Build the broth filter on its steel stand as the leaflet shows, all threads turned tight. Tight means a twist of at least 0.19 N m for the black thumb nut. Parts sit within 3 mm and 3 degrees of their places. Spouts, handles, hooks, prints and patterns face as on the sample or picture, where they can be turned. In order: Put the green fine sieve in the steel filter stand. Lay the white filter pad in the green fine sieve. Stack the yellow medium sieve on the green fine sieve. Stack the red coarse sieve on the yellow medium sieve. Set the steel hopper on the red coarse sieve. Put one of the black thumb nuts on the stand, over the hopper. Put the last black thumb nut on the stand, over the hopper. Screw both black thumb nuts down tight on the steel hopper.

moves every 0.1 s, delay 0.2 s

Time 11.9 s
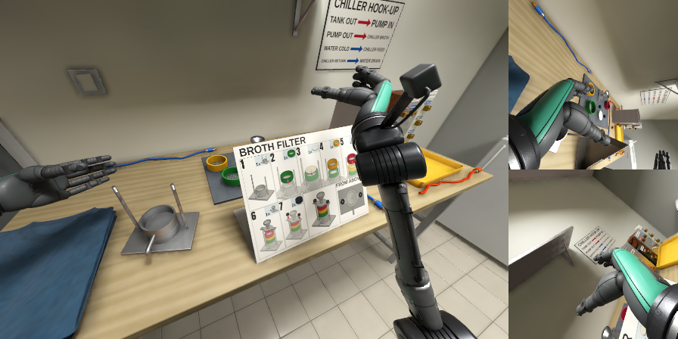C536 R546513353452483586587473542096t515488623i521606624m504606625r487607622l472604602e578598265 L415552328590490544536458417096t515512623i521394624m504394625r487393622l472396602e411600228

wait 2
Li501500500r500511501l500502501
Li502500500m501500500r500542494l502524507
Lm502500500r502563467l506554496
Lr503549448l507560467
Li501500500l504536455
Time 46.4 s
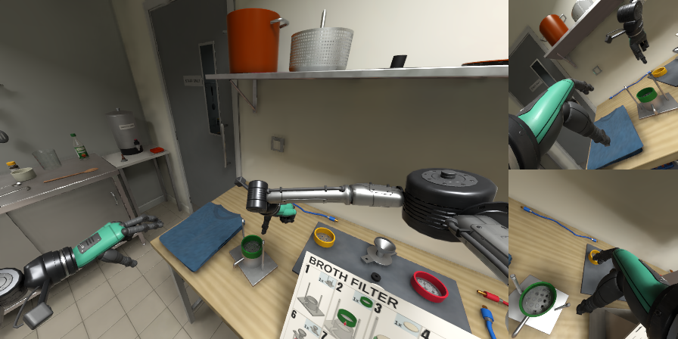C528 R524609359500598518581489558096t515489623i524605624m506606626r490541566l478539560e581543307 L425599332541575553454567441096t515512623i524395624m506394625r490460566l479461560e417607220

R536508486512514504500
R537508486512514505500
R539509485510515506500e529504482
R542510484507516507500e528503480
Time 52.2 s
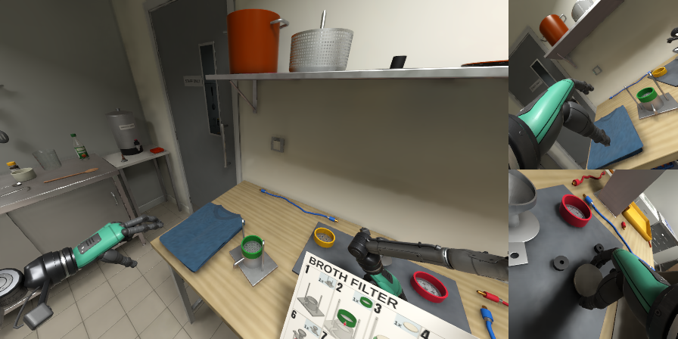C528 R608661330500600500586500449072t515502624i524589626m507590625r490541566l478539560e609559284 L425599332541575553454567441096t515512623i524395624m506394625r490460566l479461560e417607220

Rt500514500i500496500m499494500r500500497
R500499500l501500497
Ri499493500m500492499r500500497
Rt501512500r500500497l501500497
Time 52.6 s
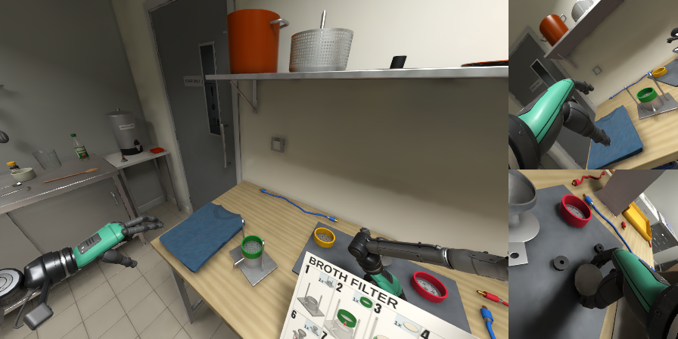C528 R608661330500600500586500449069t515505624i524589625m506590625r490540563l479539557e609559284 L425599332541575553454567441096t515512623i524395624m506394625r490460566l479461560e417607220

R499499500r500500497
Rr500500497l500500498
R500498500r500500497l500500498
R500491500
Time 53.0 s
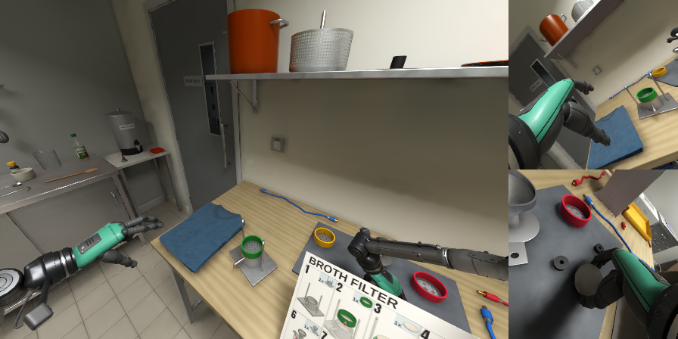C528 R607661330500600500586500449069t515505624i523589625m506589625r491540560l479539554e609559284 L425599332541575553454567441096t515512623i524395624m506394625r490460566l479461560e417607220

R498479500t500513500r499501498l500501498
R491469503500497499500
R481464507500492499500
R469467510500487500500r500501499l500501499e500488504
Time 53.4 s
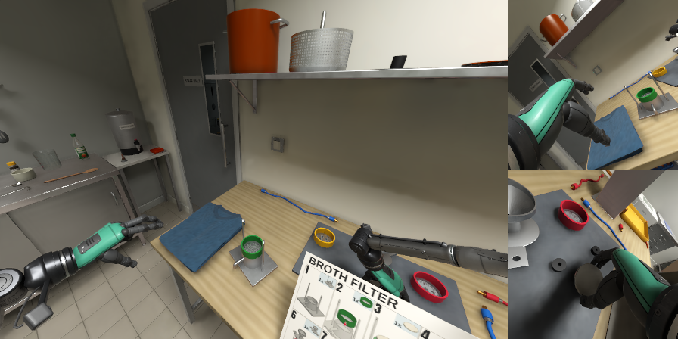C528 R606653331500600500587500450069t515505624i523589625m506589625r490541557l479540552e612556282 L425599332541575553454567441096t515512623i524395624m506394625r490460566l479461560e417607220

R460474514500484500500e494491510
R454479516500482500500e488495516
R451481517500481500500r500502499l500501500e485496518
R451482517500480500500
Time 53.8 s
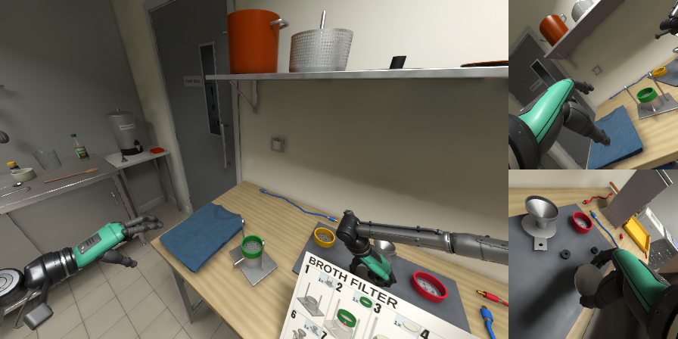C528 R590640337500600500596500471069t515505624i523589625m506589625r490542556l478541551e610552286 L425599332541575553454567441096t515512623i524395624m506394625r490460566l479461560e417607220

R452481517500480500500
R451481516500481500500
R451481517500481500500
R451482517500481500500e476494519
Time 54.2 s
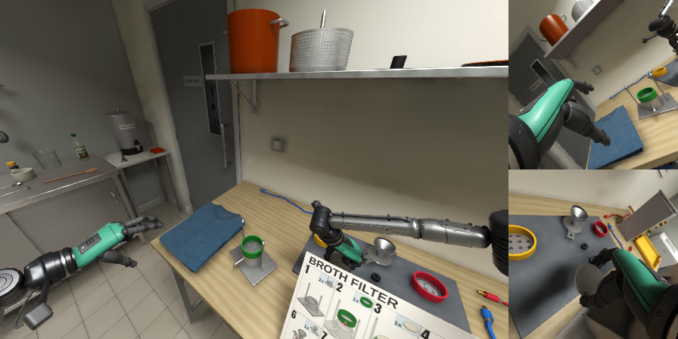C528 R569632344500600500600500500069t515505624i523589625m506589625r490543556l478542551e601551294 L425599332541575553454567441096t515512623i524395624m506394625r490460566l479461560e417607220

R452482517500481500500e474492519
R452482516500481500500e474492517
R452481516500481500500
R451481517501480500500t499513500m501493500
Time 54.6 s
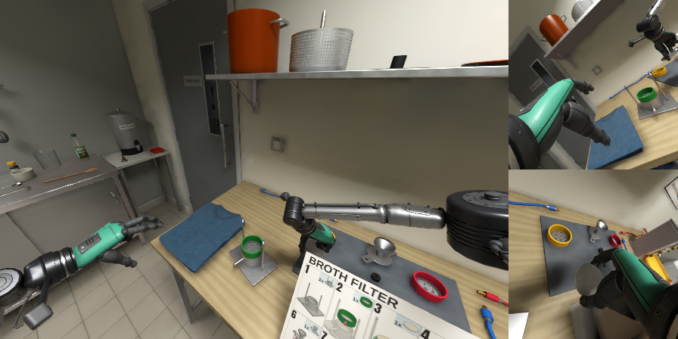C528 R548625351501600499596500528069t515505624i523589625m506589625r490543556l478542551e590548302 L425599332541575553454567441096t515512623i524395624m506394625r490460566l479461560e417607220

R451481517501480500500
R452481516500481501500e470491512
R452481517500481501500e471490510
R452482517501481500500e471491508
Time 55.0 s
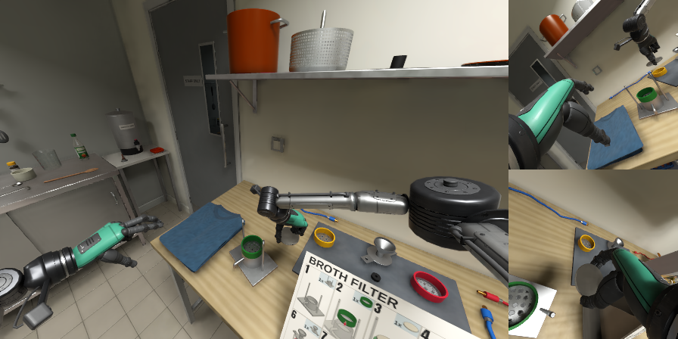C528 R526617359501600500584500555069t514505624i524589625m507589625r490543556l478542551e577545308 L425599332541575553454567441096t515512623i524395624m506394625r490460566l479461560e417607220

R452482516501481500500e469492507
R456488515500482500500
R464501512500485501500
R477513508501491501500
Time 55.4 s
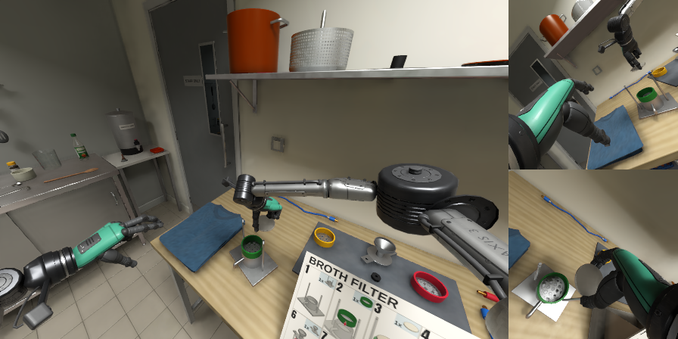C528 R506610366501600499565500576069t514505624i524589625m507589625r490543556l478542551e564542311 L425599332541575553454567441096t515512623i524395624m506394625r490460566l479461560e417607220

R491518503501496501500t501513500
R499516501
R501509500
R501504499
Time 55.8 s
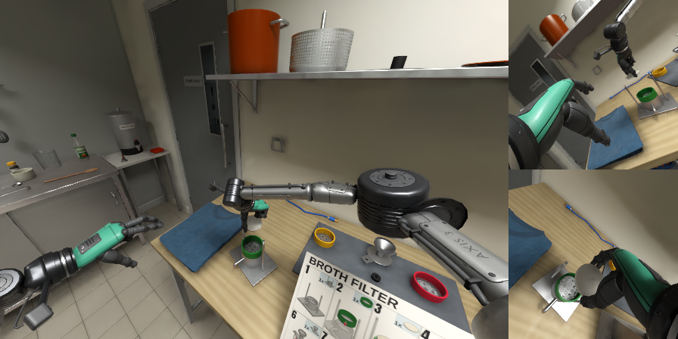C528 R500616368500600500558500581069t514505624i524589625m507589625r490543556l478542551e559546311 L425600332541575553454567441096t515512623i524395624m506394625r490460566l479461560e417607220

hold
R500500500
Rt502513500
hold
hold
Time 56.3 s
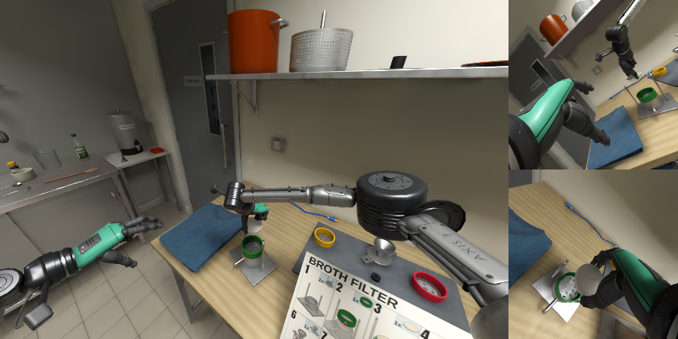C528 R500617368500600500558500581069t514505624i524589625m507589625r490543556l478542551e559546311 L425600332541575553454567441096t515512623i524395624m506394625r490460566l479461560e417607220

R500510500499500498500
R499522501498500497500
R498531501e486513499
R499534500499500499500
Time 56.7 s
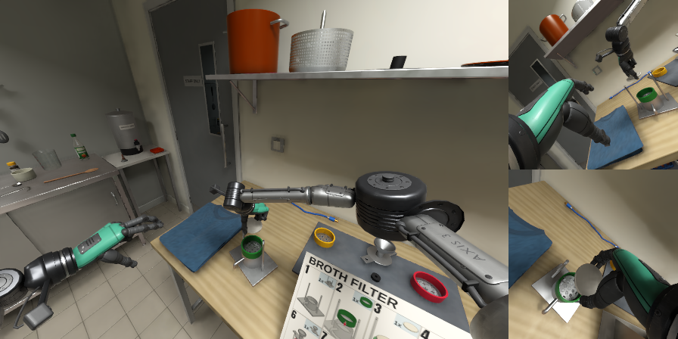C528 R500620368502600499558500581069t515505624i524589625m507589625r490543556l478542551e556549311 L425599332541575553454567441096t515512623i524395624m506394625r490460566l479461560e417607220

R500535500
R500534500
R500526500
R501518500
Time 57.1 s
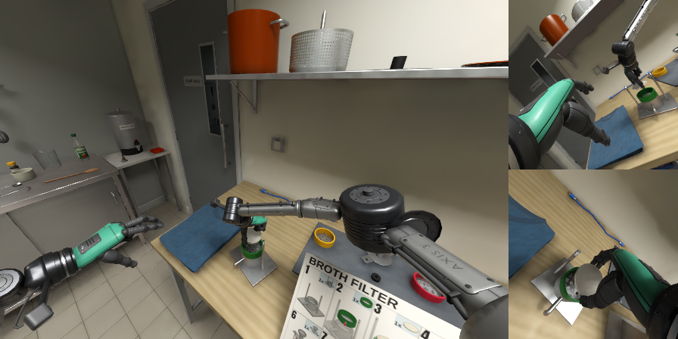C528 R500635369503600497558500581069t515505624i524589625m507589625r490543556l478542551e552556309 L425600332541575553454567441096t515512623i524395624m506394625r490460566l479461560e417607220

R500509500
hold
hold
hold
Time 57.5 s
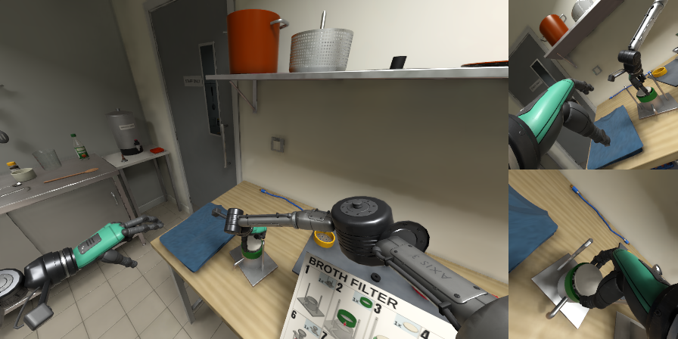C528 R499641369503600498558500581069t515505624i524589625m507589625r490543556l478542551e550559309 L425600332541575553454567441096t515512623i524395624m506394625r490460566l479461560e417607220

Rt500506500i500497500m500497500
Rt500501500i500500501m500499500
Rt500499500i500501500m500501500
Rt500499500i500502500m500502500
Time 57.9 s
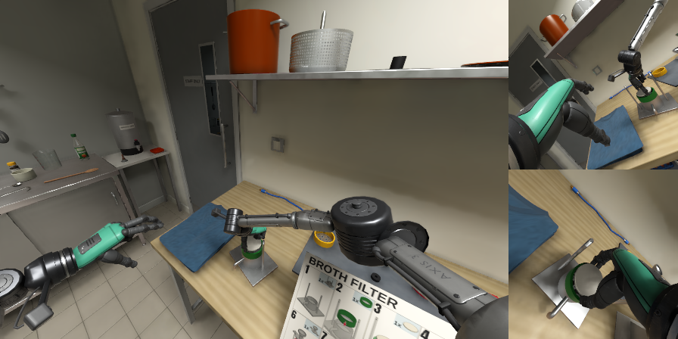C528 R499641369504600498558500581070t515504624i524589625m507589625r490543556l478542551e550559309 L425600332541575553454567441096t515512623i524395624m506394625r490460566l479461560e417607220

Rt500498500i500502499m500503500
Rt500498500i500503500m500503500
Rt500492500i500508500m500509500r500498504l501498502
Rt500488500i500512500m500516500r500499503l501498503
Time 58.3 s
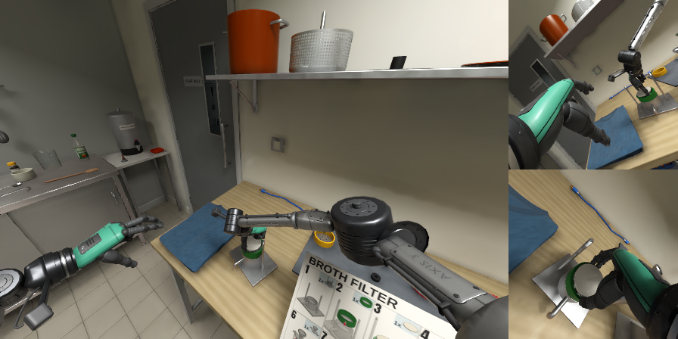C528 R499641369503600498558500581074t515502624i524591625m507591625r490543556l478542551e550559309 L425600332541575553454567441096t515512623i524395624m506394625r490460566l479461560e417607220

Rt500490499i500510499m499517500r500498507l501498506
Rm499507500r500500504
Rm500499500r500500504
Rt500499500r500500502l500500502
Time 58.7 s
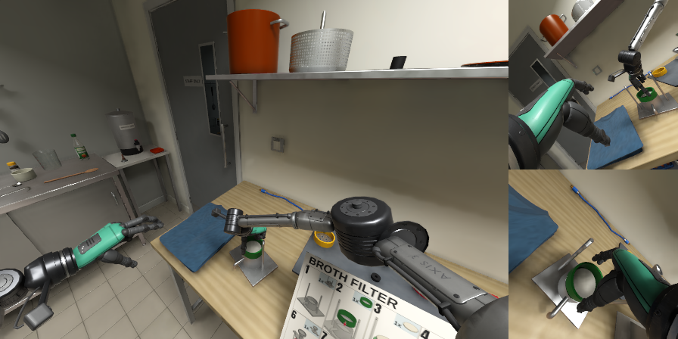C528 R499642369503600498558500581096t515490624i524604625m506608625r490541562l479539556e550559309 L425600332541575553454567441096t515512623i524395624m506394625r490460566l479461560e417607220

Rm500498500r500500502l500500502
hold
Rr500499501
hold
Rr500499501
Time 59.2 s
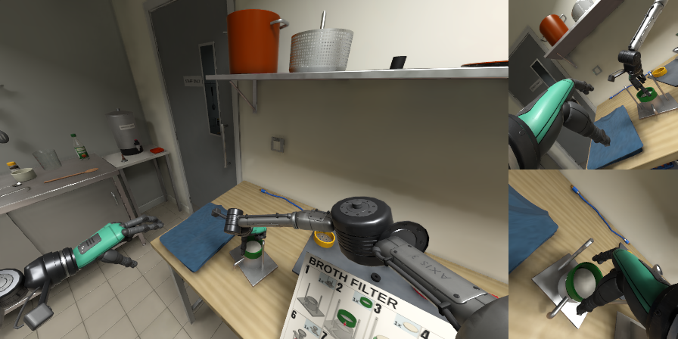C528 R499642369503600498558500581096t515489623i524603625m506605625r490540565l479539559e550559309 L425600332541575553454567441096t515512623i524395624m506394625r490460566l479461560e417607220

R500499499
hold
R500499500
R500499500
R500499500
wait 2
R500487500
R500473500e506483505
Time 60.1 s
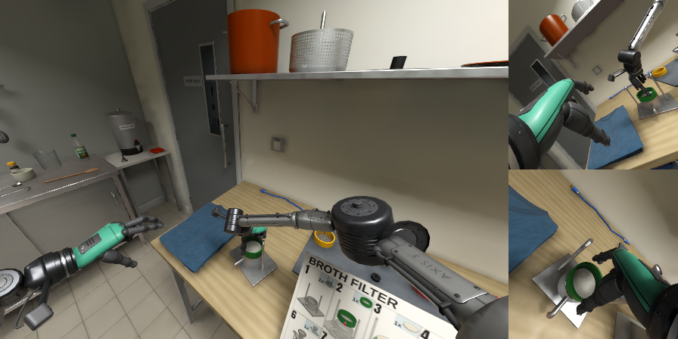C528 R500641369503600498558500581096t515489623i524603625m506605625r490540566l479539559e551559309 L425600332541575553454567441096t515512623i524395624m506394625r490460566l479461560e417607220

R500460500
R502453499
R504448500
R509451502500500499500e515474502
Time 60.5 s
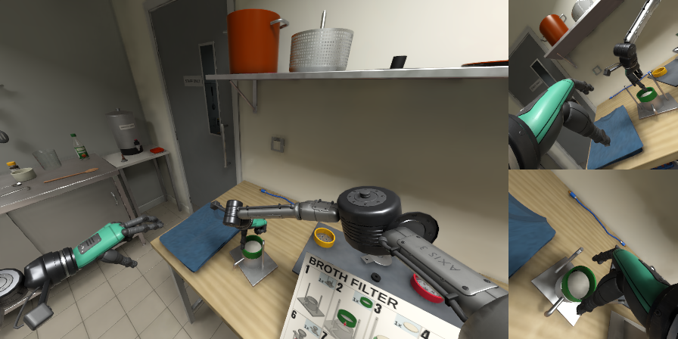C528 R499628369503600498558500581096t515489623i524603625m506605625r490540566l479539559e555550311 L425600332541575553454567441096t515512623i524395624m506394625r490460566l479461560e417607220

R524467506504500500500e526481500
R539485509508500501500e539489496
R548501510512500502500e546498492
R549508511516500502500e544500489
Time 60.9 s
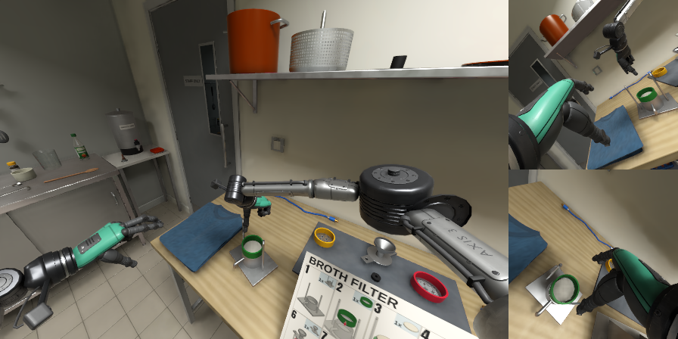C528 R507611371503600502558496581096t515489623i524603625m506605625r490540566l479539559e567542310 L425599332541574553454567441096t515512623i524395624m506394625r490460566l479461560e417607220

R549515509517500502500e541505487
R548513510516500502500e538505485
R548514511512500502500e533507485
R549513512508500501500e530506484
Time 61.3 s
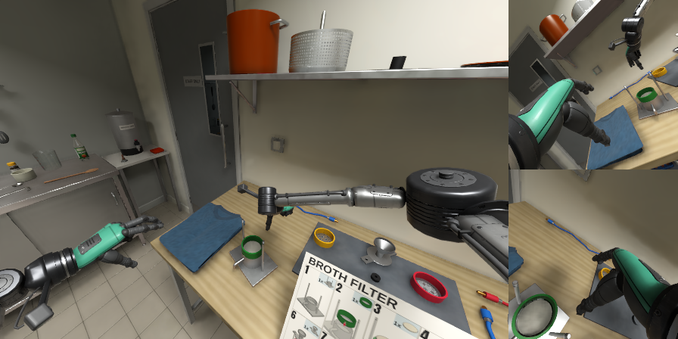C528 R527615376500597525558480579096t515489623i524603625m506605625r490540566l479539559e585544305 L425600332541575553454567441096t515512623i524395624m506394625r490460566l479461560e417607220

R550514513501500500500e527503484
R550512514494500500500e521499487
R549512515488501500500e514498491
R548512515485500499500e507498496
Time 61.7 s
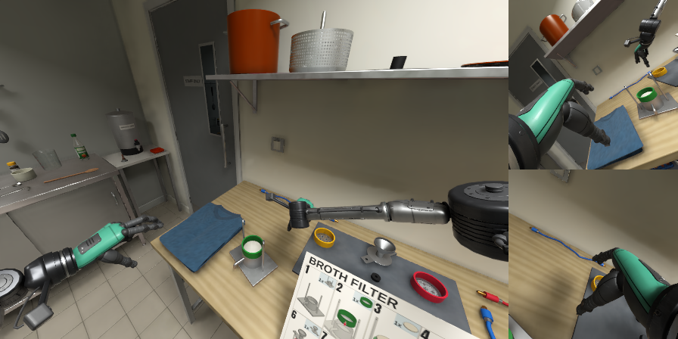C528 R549621381499595532558475577096t515489623i524603625m506605625r490540566l479539559e596545299 L425600332541575553454567441096t515512623i524395624m506394625r490460566l479461560e417607220

R548510516484500499500e501497500
R548513515484500499500
R543520514489500499500
R537531511493500499500
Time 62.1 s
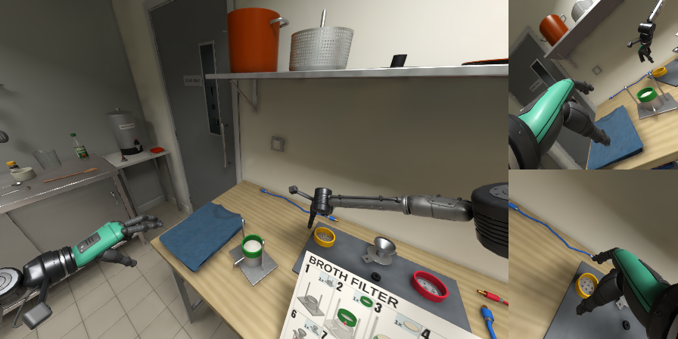C528 R570626387500600509559493581096t515489623i524603625m506605625r490540566l479539559e598544298 L425599332541575553454567441096t515512623i524395624m506394625r490460566l479461560e417607220

R524538506
R510540503
R502533500
R500521499e490511505
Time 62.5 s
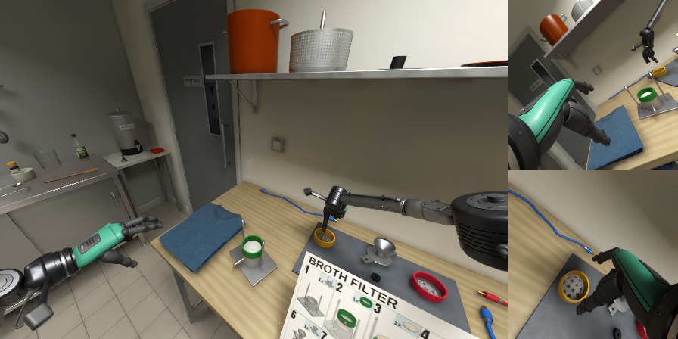C528 R583640390500600500559500581096t515489623i524603625m506605625r490540566l479539559e593553299 L425600332541575553454567441096t515512623i524395624m506394625r490460566l479461560e417607220

R499511500e493504503
R499504500
hold
R501501499
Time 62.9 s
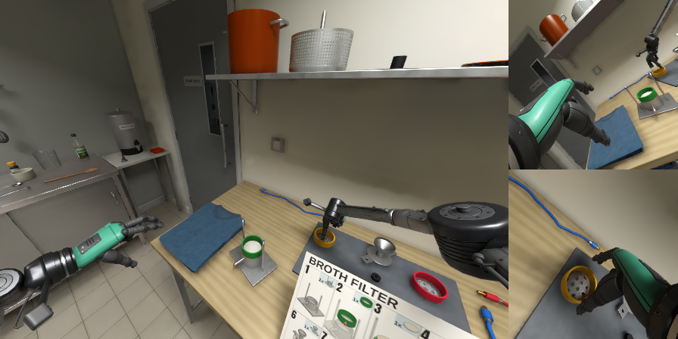C528 R584648391500600500559500581096t515489623i524603625m506605625r490540566l479539559e590555301 L425600332541575553454567441096t515512623i524395624m506394625r490460566l479461560e417607220

hold
hold
hold
R500508500
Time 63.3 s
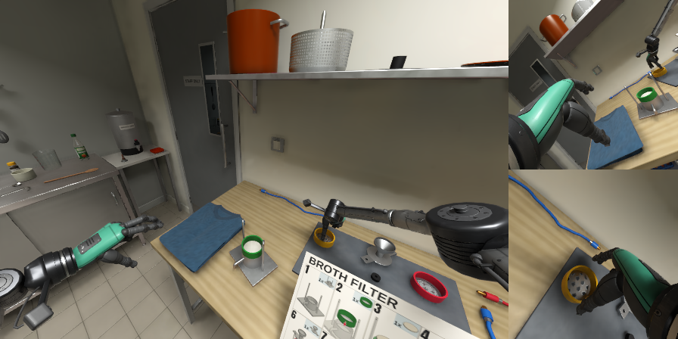C528 R584649391500600500559499581096t515489623i524603625m506605625r490540566l479539559e590556301 L425600332541575553454567441096t515512623i524395624m506394625r490460566l479461560e417607220

R500516499
R499519499499500501500
R499517500
R500515500
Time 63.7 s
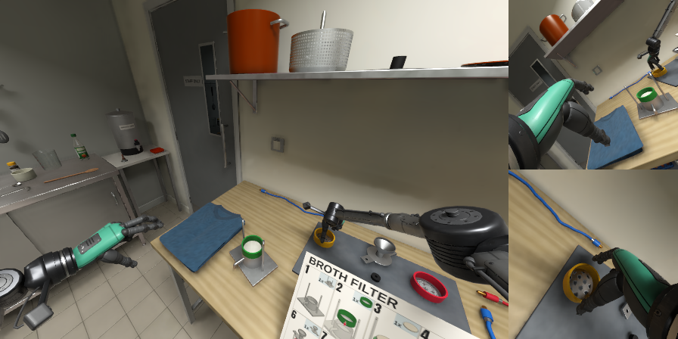C528 R584654390500600500559500581096t515489623i524603625m506605625r490540566l479539559e587559301 L425600332541575553454567441096t515512623i524395624m506394625r490460566l479461560e417607220

R500513500
R500507500
hold
hold
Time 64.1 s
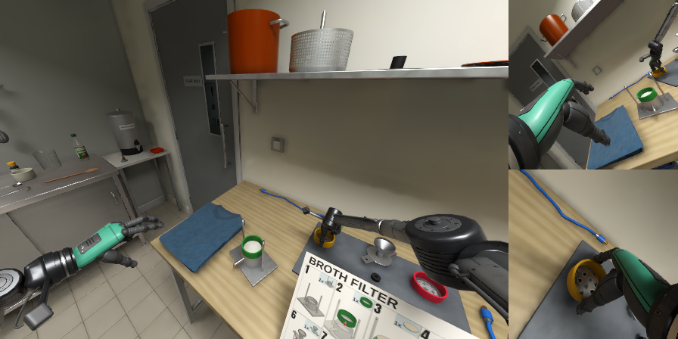C528 R584660390500600499559501581096t515489623i524603625m506605625r490540566l479539559e584563301 L425600332541575553454567441096t515512623i524395624m506394625r490460566l479461560e417607220

hold
hold
hold
R501499500
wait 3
Rt500504501i500496500m500495500
Ri500496500
Ri500500499m500495500
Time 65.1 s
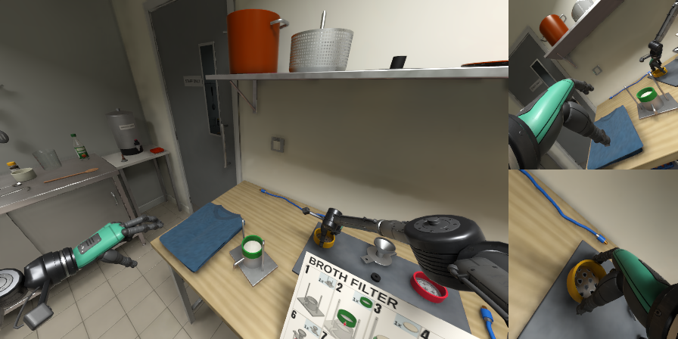C528 R584659390500600500559501581096t515489623i524603625m506605625r490540566l479539559e584563301 L425600332541575553454567441096t515512623i524395624m506394625r490460566l479461560e417607220

Ri500505499m500495500
Rm500495500
Rm500495500
Rm500495500
